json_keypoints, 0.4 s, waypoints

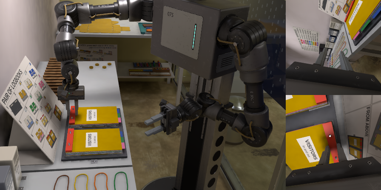R 491 -258 896, 0 0 -100, 87 -50 0, 23. L 366 113 969, 99 -6 -10, -10 1 -100, 40. Base. Camera 1024 861 1616, -57 -68 -46, -78 62 5
{"right": {"points": [491.7, -258.2, 1016.1, 472.9, -247.2, 896.1, 509.9, -268.7, 896.0]}, "left": {"points": [246.7, 120.2, 980.4, 362.9, 113.2, 938.8, 368.8, 112.6, 998.4]}, "base": [0.0, 0.0, 0.000]}

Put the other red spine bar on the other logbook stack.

{"right": {"points": [491.4, -258.5, 1016.1, 465.5, -243.0, 896.2, 517.0, -273.4, 896.0]}, "left": {"points": [247.3, 119.3, 978.8, 363.9, 112.5, 938.0, 369.3, 112.1, 997.6]}, "base": [0.1, 0.0, 0.000]}
